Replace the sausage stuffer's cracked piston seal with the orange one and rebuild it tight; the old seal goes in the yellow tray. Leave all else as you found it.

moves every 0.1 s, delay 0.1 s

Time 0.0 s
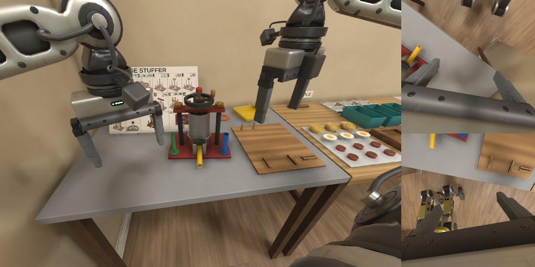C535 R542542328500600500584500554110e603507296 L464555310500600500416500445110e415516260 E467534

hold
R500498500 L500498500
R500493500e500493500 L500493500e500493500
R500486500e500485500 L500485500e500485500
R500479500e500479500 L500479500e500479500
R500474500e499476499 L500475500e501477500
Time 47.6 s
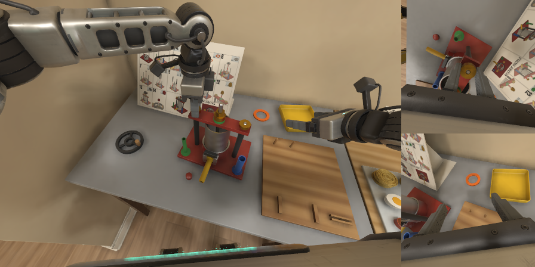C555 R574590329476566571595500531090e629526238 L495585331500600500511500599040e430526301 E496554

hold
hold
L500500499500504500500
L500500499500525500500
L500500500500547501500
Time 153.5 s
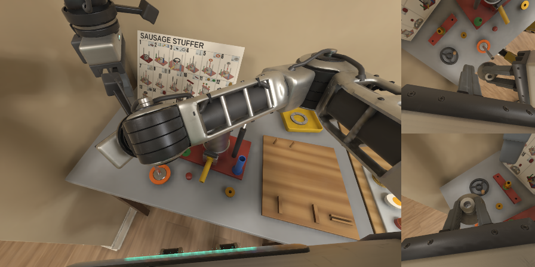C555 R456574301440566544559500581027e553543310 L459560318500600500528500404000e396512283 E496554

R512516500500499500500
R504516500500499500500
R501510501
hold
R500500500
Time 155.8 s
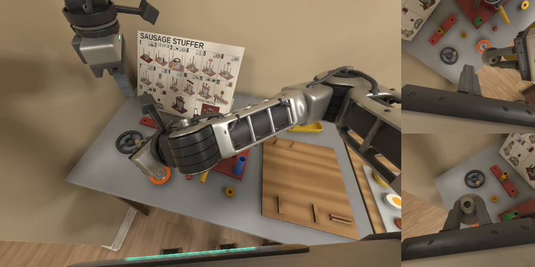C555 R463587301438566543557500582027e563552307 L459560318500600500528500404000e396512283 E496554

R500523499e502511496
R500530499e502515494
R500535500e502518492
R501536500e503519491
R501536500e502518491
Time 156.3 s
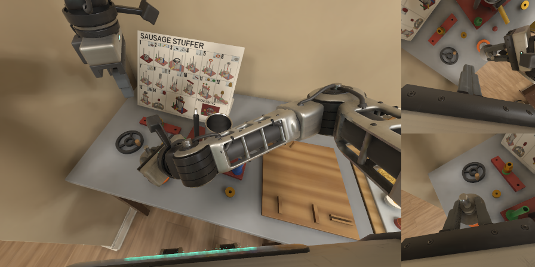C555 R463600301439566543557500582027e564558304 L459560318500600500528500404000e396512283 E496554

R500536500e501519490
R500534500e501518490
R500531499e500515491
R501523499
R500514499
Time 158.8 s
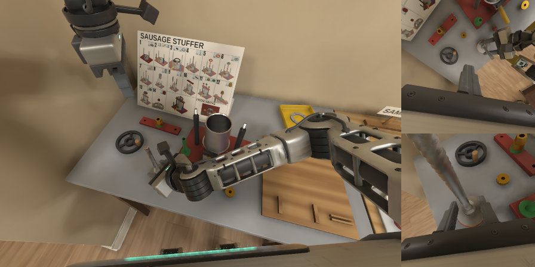C555 R463621302438566543557500582042e564569298 L459560318500600500528500404000e396512283 E496554

hold
R500500500500500500460
R500500500500500500460
R500500500500500500470
hold
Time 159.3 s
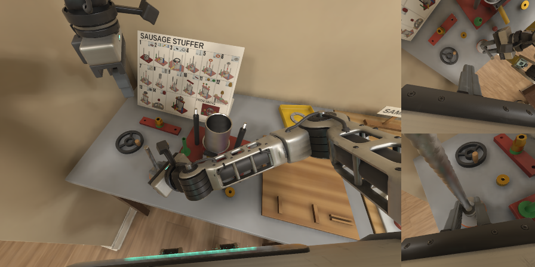C555 R462620302438566543557500582024e564569298 L459560318500600500528500404000e396512283 E496554

hold
R500502500
R500505500
R501508500
R501511500
R501514500
R501516500
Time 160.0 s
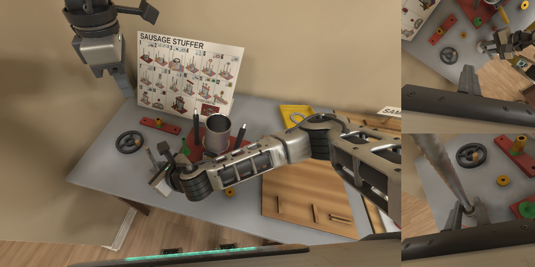C555 R462621302437565543557500582024e564570298 L459560319500600500528500404000e396512283 E496554

R501517500
hold
hold
R501512500
R501507500
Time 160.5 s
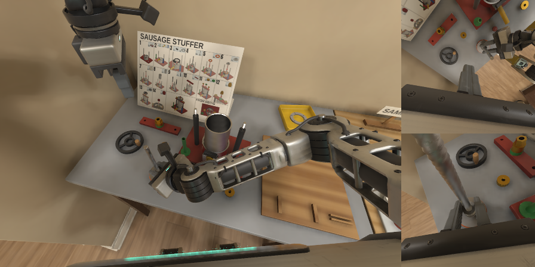C555 R462621302437564544557499582024e564570298 L458560319500600500528500404000e396512283 E496554

R501503500e497495504
R501499500
hold
R500498500
hold
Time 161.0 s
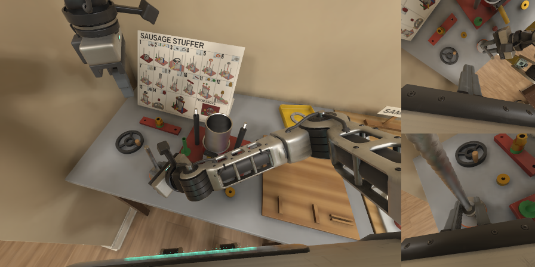C555 R462621301438566543557500582024e564569298 L459560318500600500528500404000e396512283 E496554

hold
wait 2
R500497500
hold
R500496500
hold
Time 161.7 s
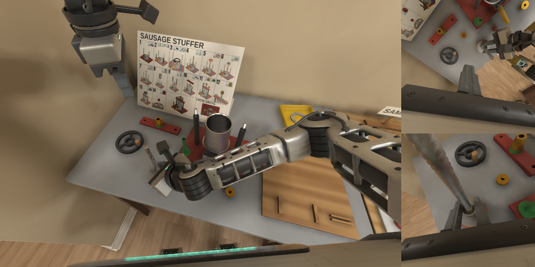C555 R463621302439567543557500582024e564569298 L459560318500600500528500404000e396512283 E496554

hold
hold
R500500499
R500501499500500500520
hold
hold
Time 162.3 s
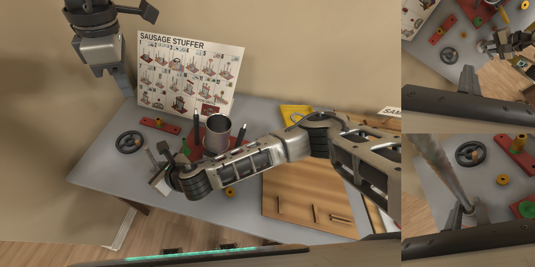C555 R462621302439566543557500582033e564569298 L459560318500600500528500404000e396512283 E496554

R502502500500500500500
R502501500
R505496497
R509489493
R516480489
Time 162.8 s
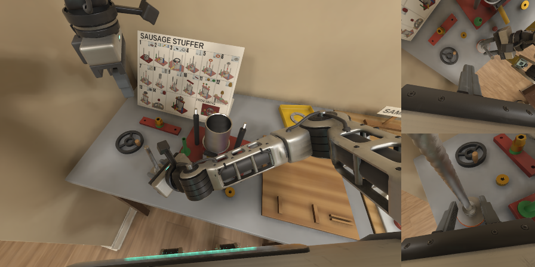C555 R463620301438566543557500582044e565568299 L459560318500600500528500404000e396512283 E496554

R522471487500501500500
R528462493500504500500e522482505
R532457503500506500500e524474507
R533455517500508499500
R532454528500509499540
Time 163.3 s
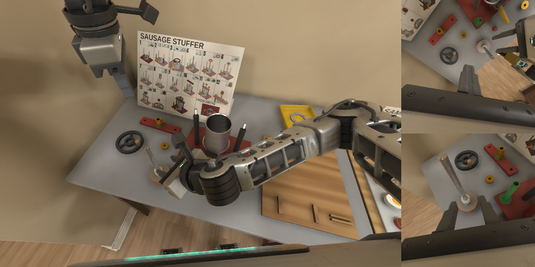C555 R478601298441566546562500579044e578557301 L459560318500600500528500404000e396512283 E496554

R531455536500510500540
R530457540500511500540 L501500500
R530460541499512500512e526464496 L507501500500501500500
R533463541500512500500 L516503501
R541469538500512500500 L530506503500501500500
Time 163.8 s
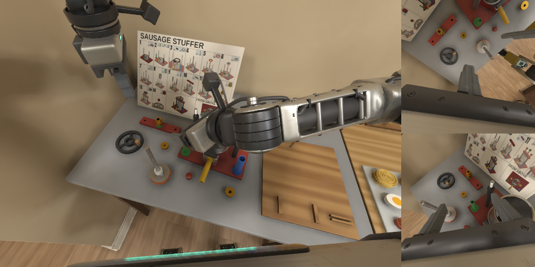C555 R492580316450567555574500567089e590543300 L460560318500600500527500404000e397512284 E496554

R549476533500511500500 L544509504500502501540
R556487526500511500500 L554511505500502501540
R561497518501510500500e543491457 L559512505500503500540
R562507509501510500500 L560512505500503499540
R562514503500509500500 L559513504500503499540
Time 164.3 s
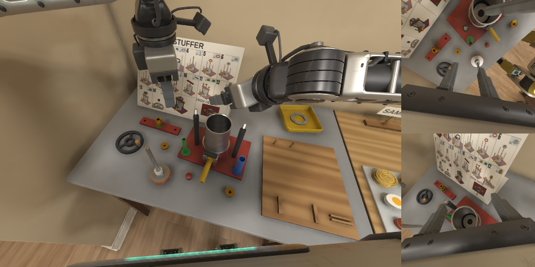C555 R519570332463567564586500550089e611533285 L483565321499600500524500403040e416513295 E496554

R561521498500508500500 L555518504501503500530
R560524495500508500500 L548526504501503500500
R559525493500507500500 L534535503
R558525492501506499500 L519540502500501499500
R554523493501504499500 L507533502500501499500
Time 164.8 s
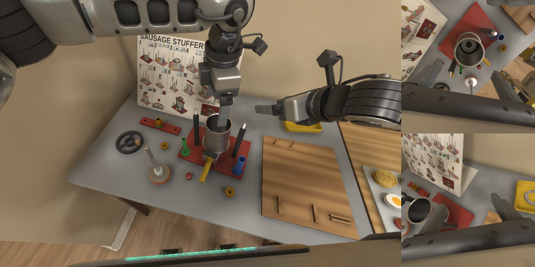C555 R552580332472566570593500537089e627532255 L510577323499600500519500402100e441519302 E496554

R547521493500503500500 L501521501
R535515495 L499510500
R522510497500502500500
R510504499
hold
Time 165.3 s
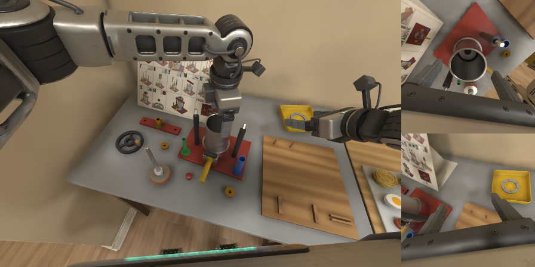C555 R574590329476566572595500532089e629526238 L512588324500600500518500402100e443524302 E496554

R500500500
hold
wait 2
R499501500
hold
R500501500
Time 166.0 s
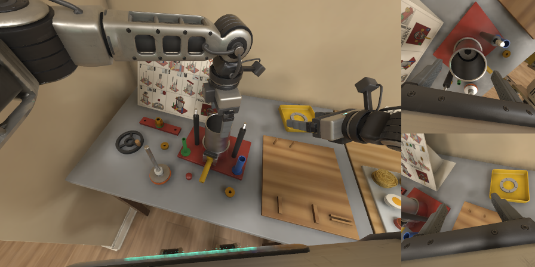C555 R574590329477566572595500531089e629526237 L512588323500600500518500402100e443524302 E496554

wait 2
L501504500
L501508500
L500510500
L500508500
L500505500
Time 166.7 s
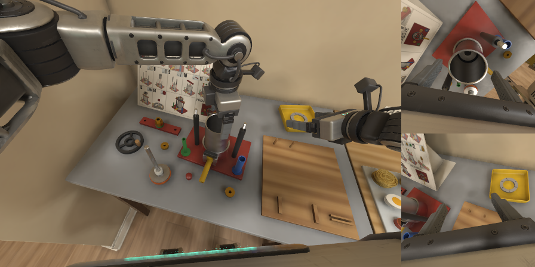C555 R574590329477566572595500531089e629526238 L512591323500600500518500402100e444526302 E496554

L500502500500500500460
L500500500500500500460
L500500500500500500460
L500500500500500500490
L500499500500500500490
L500496500500500500490
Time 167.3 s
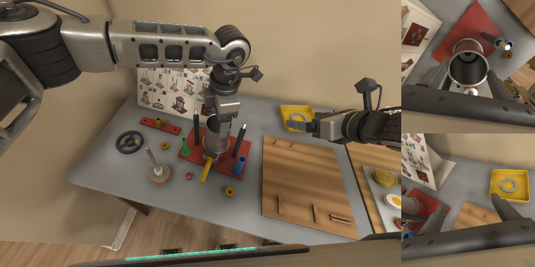C555 R574590329477566572595500531089e629526238 L512592324500600500518500402079e444526302 E496554

L500491500
R500500500 L500482500
L500475498
L497464492
L493457483
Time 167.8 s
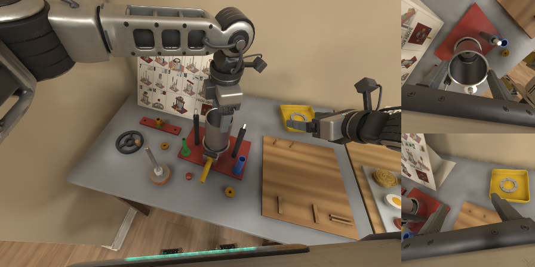C555 R574590329477566572595500531089e629526237 L512583323500600500518500402079e443523302 E496554

L486458469e480472495
L480464456
L474471450
L467476452
L456478465
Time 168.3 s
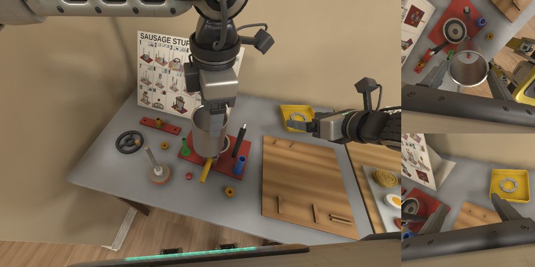C555 R574590329477566572595500531089e629526238 L502564303500600500518500402079e432510299 E496554

L447477480
L442479496
L442483507
L449492512
L460501511
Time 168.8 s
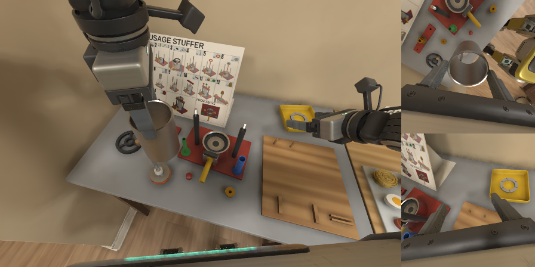C555 R574590329477566572595500531089e629526237 L474554297500600500518500402079e405508288 E496554

L476516507e480510487
L490529503
L498538501
L499540500
L499532500
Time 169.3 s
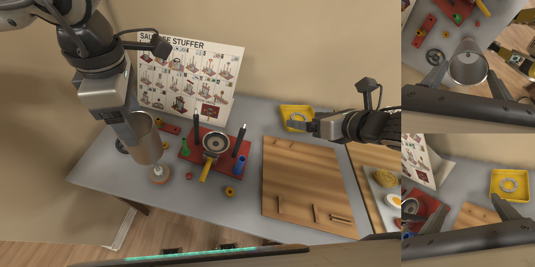C555 R574590329477566572595500531089e629526237 L465567300500600500518500402079e395515283 E496554

L500521500
R500500500 L501510500
hold
hold
hold
L500506500
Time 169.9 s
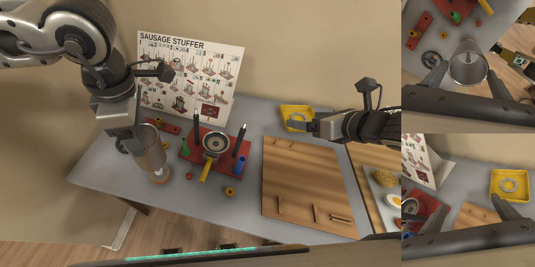C555 R574590329477566572595500531089e629526238 L465575300500600500518500402079e395520283 E496554

L500516500
L500527500
L500534500
L501538500e502516503
L501536500
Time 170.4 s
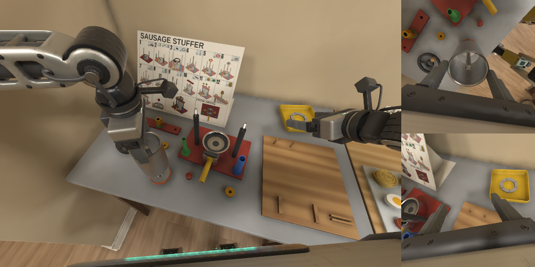C555 R574590329477566572595500531089e629526238 L465588300500600500518500402079e395528284 E496554

L500528500
L500519499
L501512500
L500509500
L500509500
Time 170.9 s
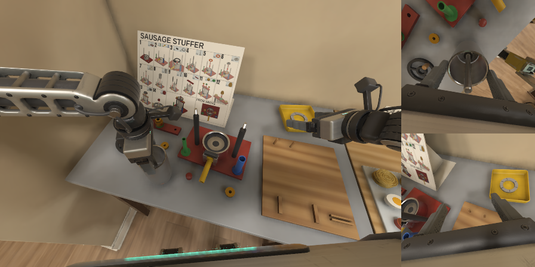C555 R574590329477566572595500531089e629526238 L465600300500600500518500402079e396532285 E496554

L500508499
L500509500
L499513500
L499514500
L499513500
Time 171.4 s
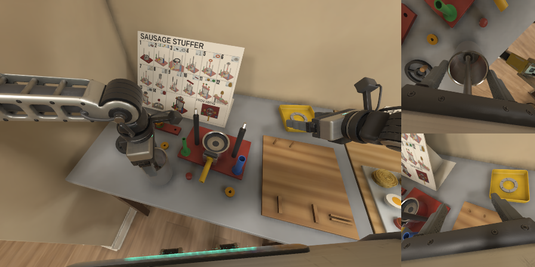C555 R574590329477566572595500531089e629526238 L465603300500600500518500402079e396534285 E496554

L499510500500500501500
hold
hold
L498502500
L498497499
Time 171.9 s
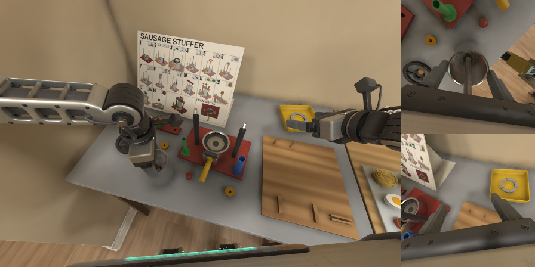C555 R574590329477566572595500531089e629526238 L466605300500600500518500402079e396535285 E496554

L498490499
L499481500
L503468500
L509460499
L523454495e517474513
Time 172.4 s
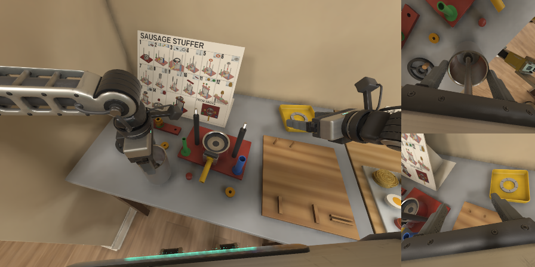C555 R574590329477566572595500531089e629526237 L466597299500600500518500402079e396532285 E496554

L538455491
L552463489
L559473492
L559478504
L554478519
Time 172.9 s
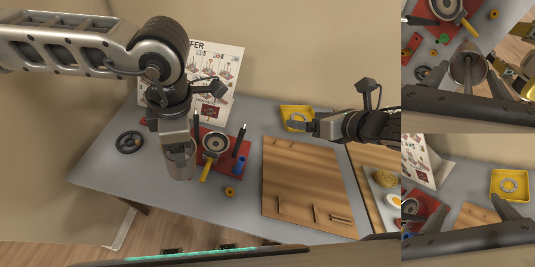C555 R574590329477566572595500531089e629526237 L490579296499600499518500402079e415522296 E496554

L544478537
L534481548
L525492551
L519505545
L511519532
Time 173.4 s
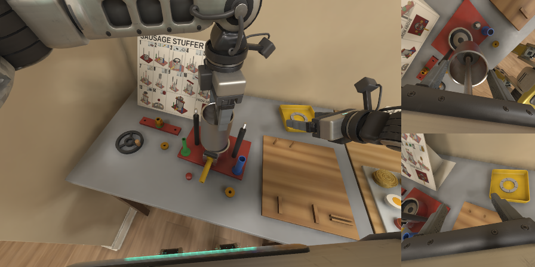C555 R574590329477566572595500531089e629526237 L510572317500600499518500402079e438519301 E496554

L505527518
L501525507
L499517503
L498507501
hold
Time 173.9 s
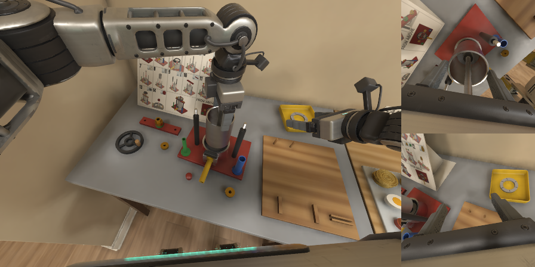C555 R574590329477566572595500531089e629526237 L512585324500600500518500402079e444525302 E496554

hold
hold
L500500500
L499504500
L499506499
L499505499
